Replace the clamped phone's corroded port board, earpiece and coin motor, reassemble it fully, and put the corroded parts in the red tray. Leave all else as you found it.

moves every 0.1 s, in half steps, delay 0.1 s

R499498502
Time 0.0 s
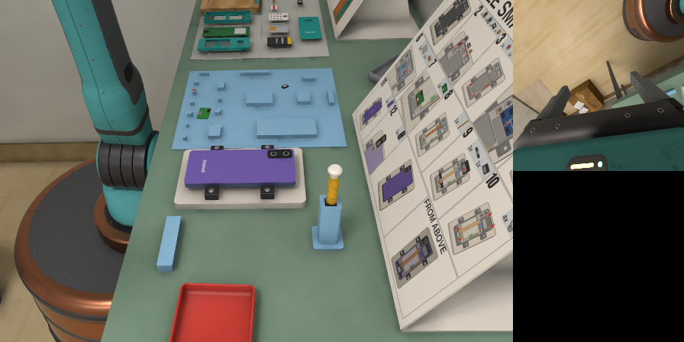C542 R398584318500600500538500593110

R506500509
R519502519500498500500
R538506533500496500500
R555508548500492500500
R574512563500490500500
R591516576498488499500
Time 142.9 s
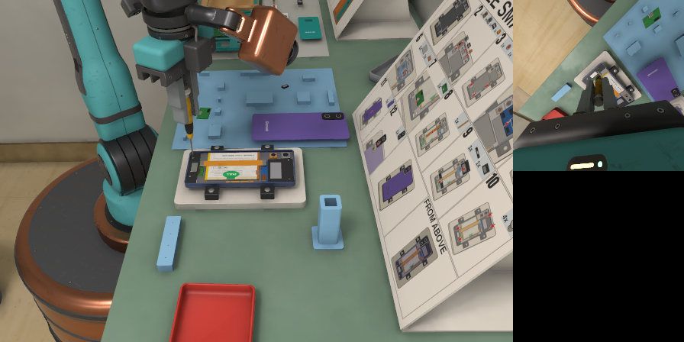C542 R472599391500600499541501591015

R497504501502346501500
R497504501502346501500
R497504501502346501500
R496504502502348501500
R496504502501348503500
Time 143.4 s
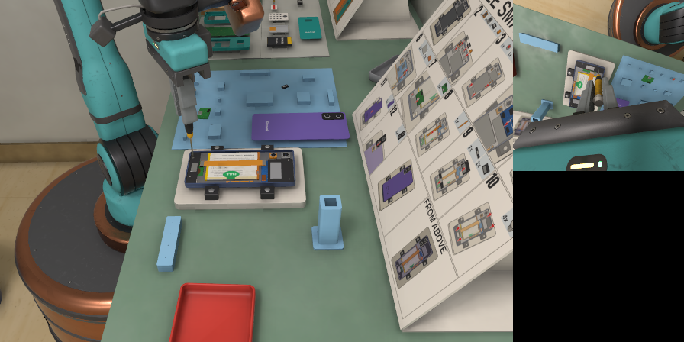C542 R472599392501600500444501583015

R497504501499348502500
R497504501499346502500
R497504501499346502500
R497504501499366502500
R497504501501410503500
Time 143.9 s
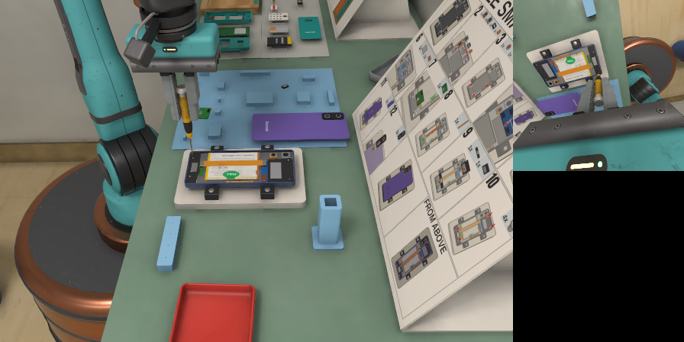C542 R471599392501600500400501497015

hold
hold
R497504501500494500500
hold
hold
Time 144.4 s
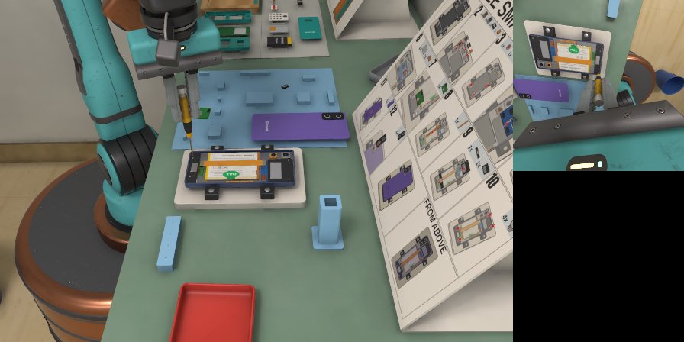C542 R471599392500600500405500468015

hold
R497498501
R497492501500508500500
R497492501500544500500
R499492502500588500500
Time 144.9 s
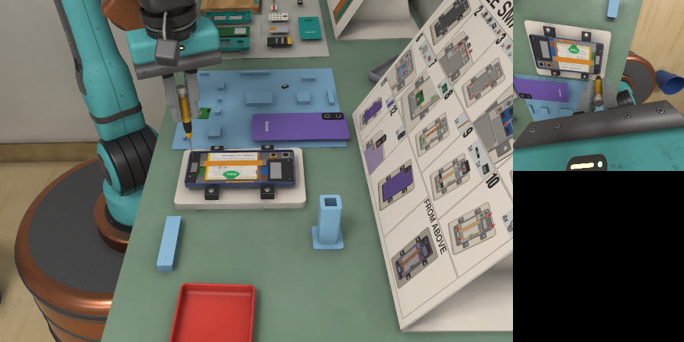C542 R471599392500600500405500470015

R499494502500624500500
R500496500500642500500
R500498500501648498500
R500498500501650498500
R499498502501652498500
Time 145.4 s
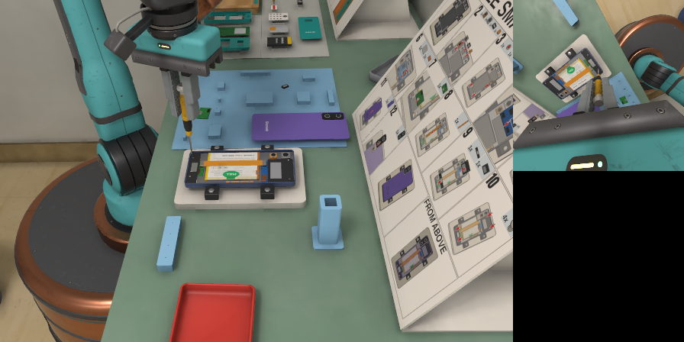C542 R471598392500600500413500549015

R499498502500652500500
R499498502500652500500
R500498500498652499500
R500498500498652499500
R498498499498652499500
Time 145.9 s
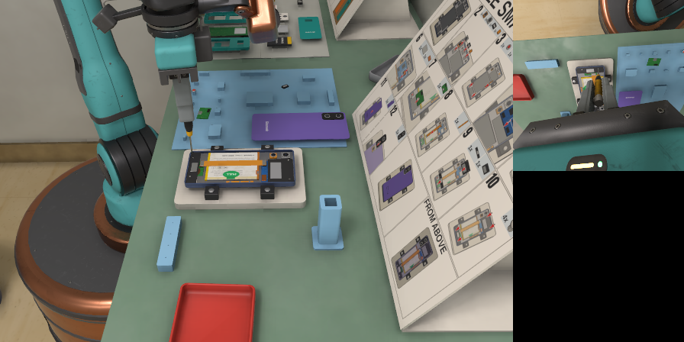C542 R472598392500600500496500600015

R498498499498652499500
R497498501500652500500
R497498501500652500500
R497498501500652500500
R497498501500652500500
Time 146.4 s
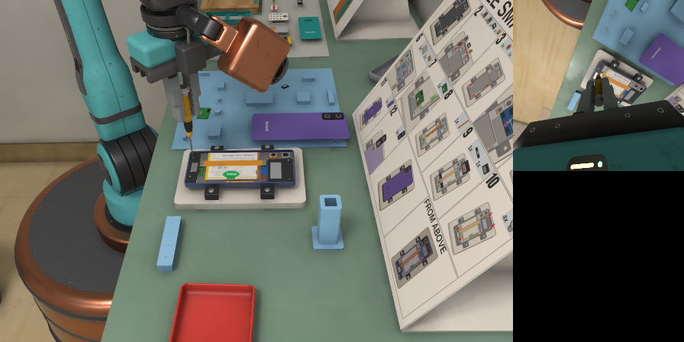C542 R472598391500600501583499556015

R497498501499652502500
R497498501499652502500
R497498501499650502500
R497498501500650500500
R497498501500652500500
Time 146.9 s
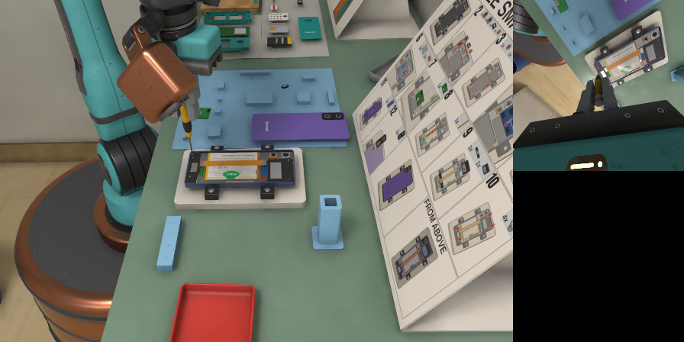C542 R472598391500600500592500460015

R497498501500652500500
R497498501502652501500
R496498502502652501500
R498498503502652501500
R498498503500652500500
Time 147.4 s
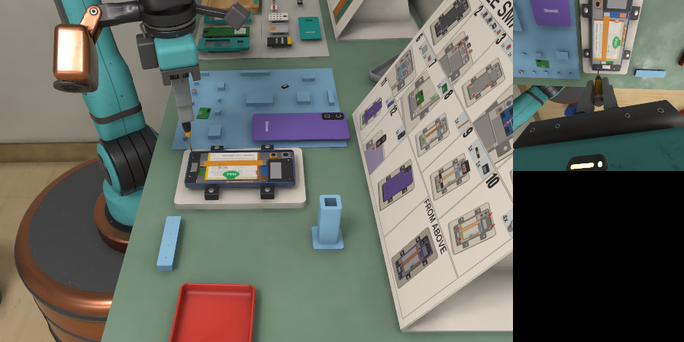C542 R471598391500600500514500401015

R499498502500652500500
R499498502500632500500
R499498502503588499500
R499498502503546499500
hold
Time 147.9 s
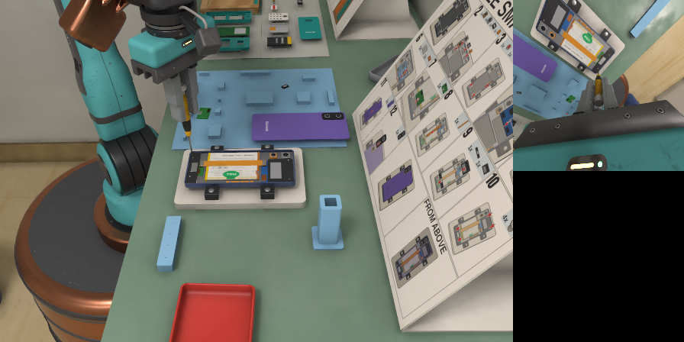C542 R471598392500600500435500424015

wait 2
R497498501
hold
R497500501
R497502501
R497506501
R498508499498480499500
